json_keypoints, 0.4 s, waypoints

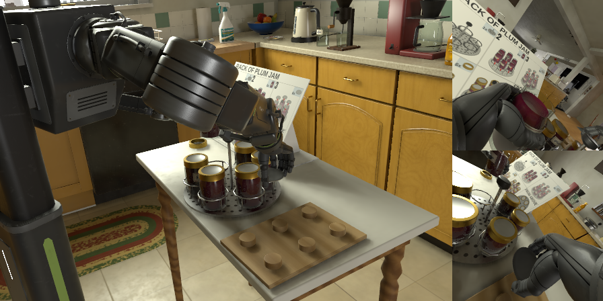R 307 -377 118, 0 0 -100, 97 25 0, 51, tips 13 8 104, 18 71 105, 3 72 105, -11 66 102, -23 67 91. L 469 -43 152, -33 -93 -16, -94 34 -1, 54, tips 13 -4 104, 16 -70 105, 3 -71 105, -11 -73 102, -24 -74 91. Base. Camera -354 -848 532, 68 62 -39, 65 -75 -7
{"right": {"points": [307.4, -376.9, 238.2, 272.4, -385.6, 118.3, 341.3, -367.4, 118.0], "thumb": [12.9, 7.9, 104.3], "index": [17.8, 71.4, 105.1], "middle": [3.2, 72.1, 105.5], "ring": [-10.6, 66.1, 102.1], "little": [-23.3, 67.3, 91.4]}, "left": {"points": [509.0, 68.1, 171.4, 434.5, -31.0, 151.9, 503.9, -55.9, 152.8], "thumb": [13.1, -3.9, 104.0], "index": [16.3, -69.8, 104.6], "middle": [2.5, -70.5, 105.2], "ring": [-10.7, -72.8, 102.3], "little": [-24.4, -74.1, 91.3]}, "base": [0.0, 0.0, 0.000]}

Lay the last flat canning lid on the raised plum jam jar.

{"right": {"points": [395.9, -273.5, 291.6, 368.0, -280.4, 171.7, 423.1, -266.5, 171.5], "thumb": [12.7, 11.0, 104.4], "index": [17.7, 68.0, 105.2], "middle": [3.2, 71.9, 105.4], "ring": [-10.7, 65.9, 102.1]}, "left": {"points": [536.1, 25.3, 197.4, 437.9, -46.8, 176.4, 483.4, -84.4, 176.2], "thumb": [14.0, -47.0, 94.3], "index": [16.6, -43.3, 98.9], "middle": [3.5, -56.3, 101.2], "ring": [-9.8, -65.0, 101.9], "little": [-22.9, -69.9, 92.2]}, "base": [0.1, -0.4, 0.000]}
